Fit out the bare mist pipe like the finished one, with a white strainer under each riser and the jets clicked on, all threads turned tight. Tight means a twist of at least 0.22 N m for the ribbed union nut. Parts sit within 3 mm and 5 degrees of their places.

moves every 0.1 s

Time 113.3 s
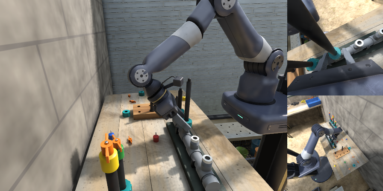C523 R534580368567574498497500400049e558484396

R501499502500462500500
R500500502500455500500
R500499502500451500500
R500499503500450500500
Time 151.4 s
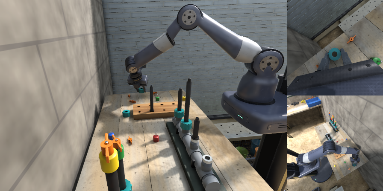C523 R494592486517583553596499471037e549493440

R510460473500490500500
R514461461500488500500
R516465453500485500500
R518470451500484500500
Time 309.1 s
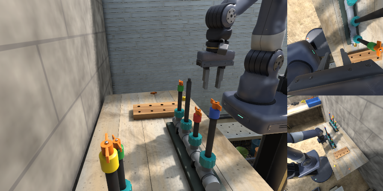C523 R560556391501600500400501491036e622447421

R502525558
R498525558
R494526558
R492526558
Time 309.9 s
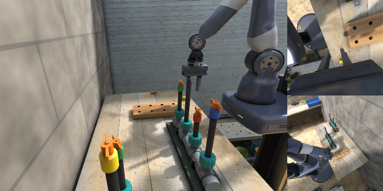C523 R558579441501600499400501491036e604450429

R490522553
R492519546
R494515534
R495510522
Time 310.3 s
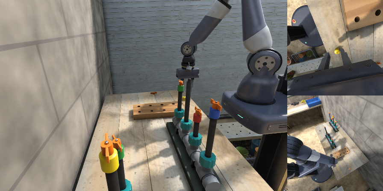C523 R556587460501600499400501491036e593455440

R497505512
hold
R499500501
hold
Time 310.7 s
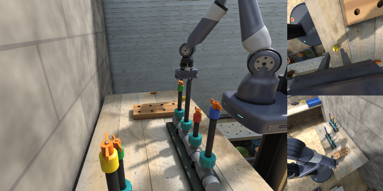C523 R555588463501600500400501491036e592456442

hold
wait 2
R499500500
hold
hold
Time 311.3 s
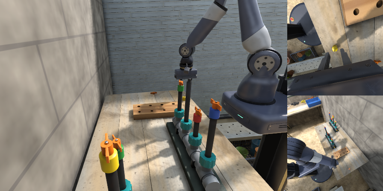C523 R555588463501600500400501491036e591456442

hold
R501508500
R501517500
R501523500
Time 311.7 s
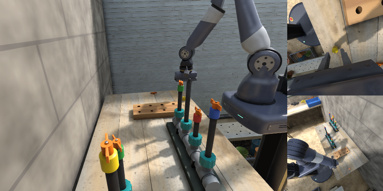C523 R555593463501600500400501491036e588458444

R501524500
R501519500
R500512500
hold
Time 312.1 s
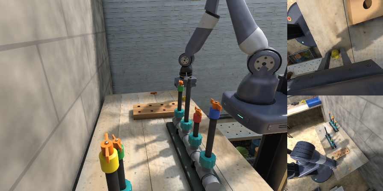C523 R555601463501600500400501491036e582462447

hold
R501500500500501500476
R501500500
hold
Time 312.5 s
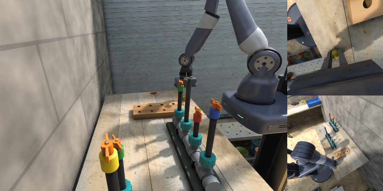C523 R555601463501600500400501492021e581463448

hold
hold
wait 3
R500492500
R500482499
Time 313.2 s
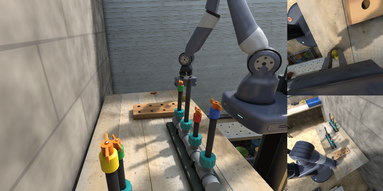C523 R555598463501600500400501492021e582462447

R499468494
R498457488
R496451478
R495452469
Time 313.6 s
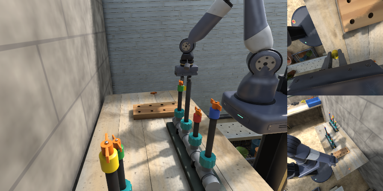C523 R553580456501600500400501492021e596453437

R493458460
R491464454
R490468450
R490471448
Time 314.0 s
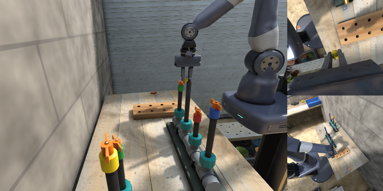C523 R549564436501600501400501492021e609449426

R490473448
R490473447
R490473447
R489473448
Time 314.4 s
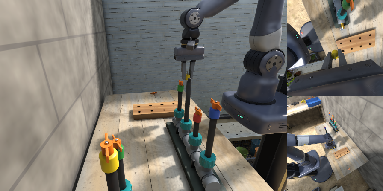C523 R544553414501600501400501492021e614448422

R489472447
R489473447
R490473447
R490473447
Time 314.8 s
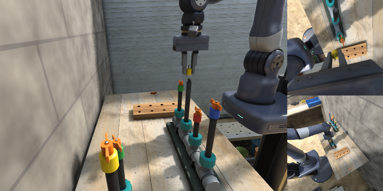C523 R538540391501600501400501492021e612448418

R490475449
R490478451
R491487456
R493497465
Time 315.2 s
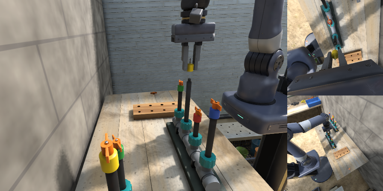C523 R533533371501600501400501492021e605450411

R496505480
R499508492499500501500
hold
R501501501
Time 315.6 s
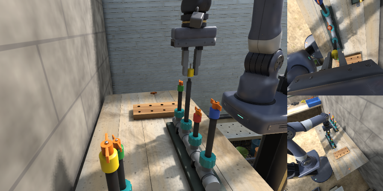C523 R533536367501600500400501492021e603451409

R500500501
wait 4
R501499502
hold
hold
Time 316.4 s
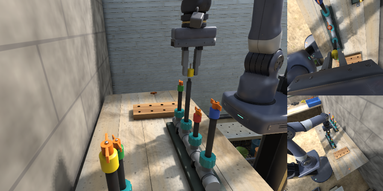C523 R533536368500600500400500492021e603451409

hold
R500501501
R500503501
R500504501500499500500
R500504501
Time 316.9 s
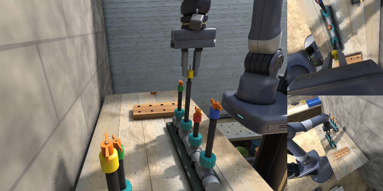C523 R533537368500600500400500491021e602451409

R500505501
R501505501
R501505501
R500507501
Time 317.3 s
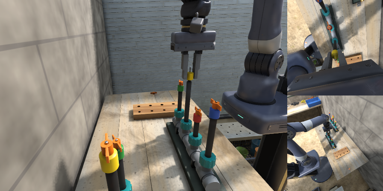C523 R533539368500600500400500491021e602451408

R500505501
R500504501
R500506501
R500508501
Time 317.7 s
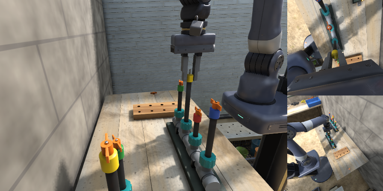C523 R533540368500600500400500491021e601451408

R500510501
R500512501
R500500501
hold
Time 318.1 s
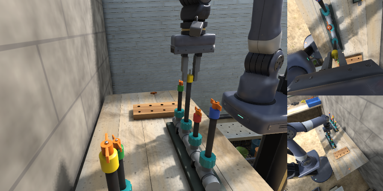C523 R533540368501600500400501491021e601452408

hold
hold
hold
hold
R500498501
hold
R500497501
hold
hold
R501499501
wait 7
R501499501500500500515
hold
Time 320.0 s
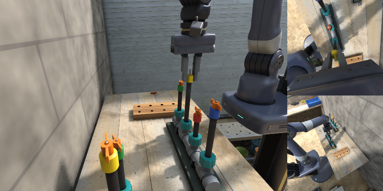C523 R533540368501600500400501491022e601452408

hold
R500500501
R500498501
R500491501
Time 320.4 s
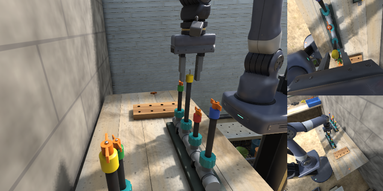C523 R533540368501600500400501491036e601452408

R500482501
R500472502499501500500
R499468507500503500491
R496475520500506500500
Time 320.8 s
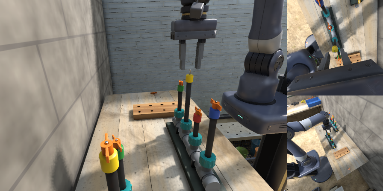C523 R532529369500600500400500493035e604451410

R493490534500508500500
R491507547500511500500
R490521554500514500500
R489528555500517500500
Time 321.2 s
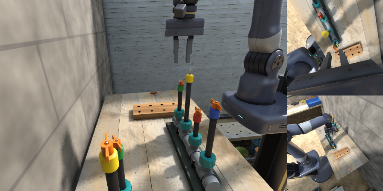C523 R529531387501600500400501509027e606449415

R489531555500519500500
R489532554500520500500
R489532554501521500500
R489532553501521500500
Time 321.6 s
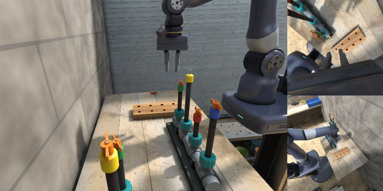C523 R525545410501600499407501538027e602450420

R489532554501522500500
R489532554501522500500
R489532553501522501500
R489532553501522501500
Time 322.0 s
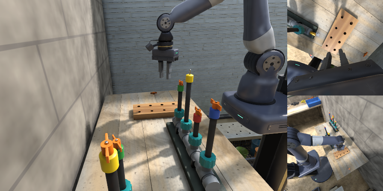C523 R522559433501600499425501566027e592453426

R489532554500523500500
R488532554500522500500
R489532553501521501500
R489532553501520501500
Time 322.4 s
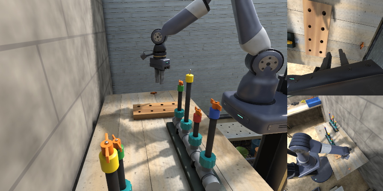C523 R518573457501600499450501587027e581460437

R489531552501518500500
R489532552501516500500
R490530550501514500500
R491525543501511501500
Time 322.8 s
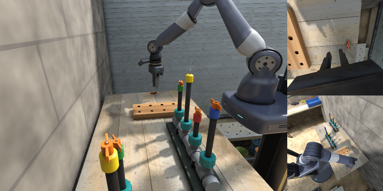C523 R514586479501600499473501596027e571471450

R493520534500508501500
R495513522500505500500
R497508513
R499503506501501501500
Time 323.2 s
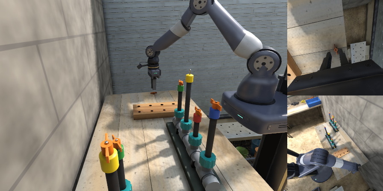C523 R512593490501600499481501598027e567478457

hold
hold
hold
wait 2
R501499499
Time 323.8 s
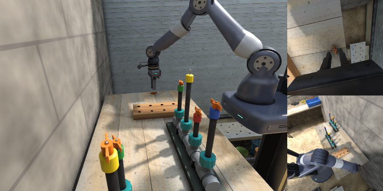C523 R512593490500600499481501598027e567478458

R501499498
hold
hold
R500500500
R500505500500501499500
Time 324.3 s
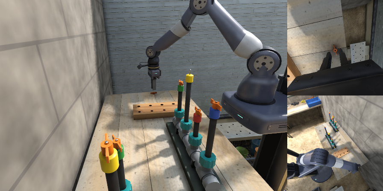C523 R512593490500600499481501598027e567478457

R501511500
R501515500500501500500
R501515500500501500500
R501512500
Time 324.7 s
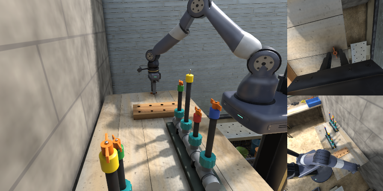C523 R512599490501600499483501599027e564481459

R501507500
R501503499
hold
hold
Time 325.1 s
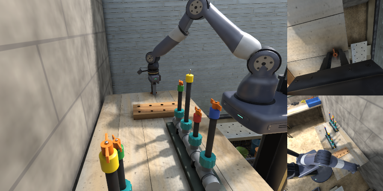C523 R512601490501600499483501599027e563482459

R501499500500500500482
hold
hold
hold
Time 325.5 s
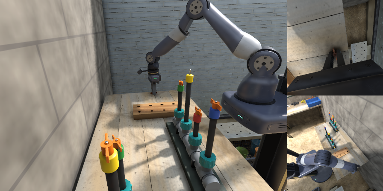C523 R512601490501600499483501599013e563482459

hold
hold
R500500500500500500495
R500500500500500500504
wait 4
R501492499
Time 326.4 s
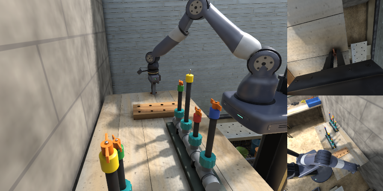C523 R512601490501600499483501599013e563482459

R502483495500498501500
R504473482500495501500
R507466467500491500500
R510464455500488499500
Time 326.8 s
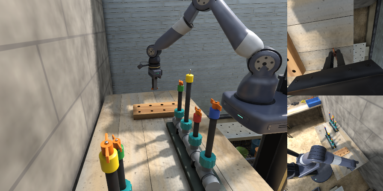C523 R514589480501600500474500596013e568474453

R512467450500485500500
R512467447500483500500
R512467447499482500500
R512468447499480499500
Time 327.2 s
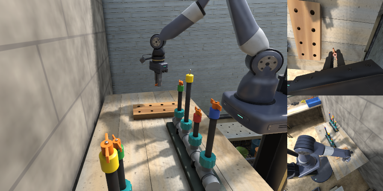C523 R518575457500600500450500586013e578462439

R512468447500479499500
R512468446500478500500
R512468447499478500500
R511468447499478499500
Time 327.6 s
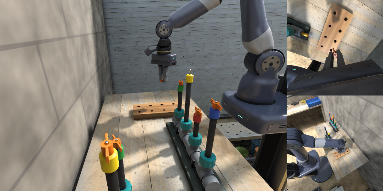C523 R522561434501600500425500566013e590455427

R511467447499477499500
R511467447499477500500
R511467447499477500500
R511467446499478500500
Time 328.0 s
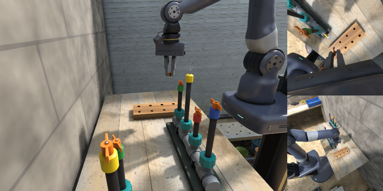C523 R525547411501600500407501536013e600451420

R511468447500479500500
R511468447500480500500
R511468448499482499500
R511469448499484499500
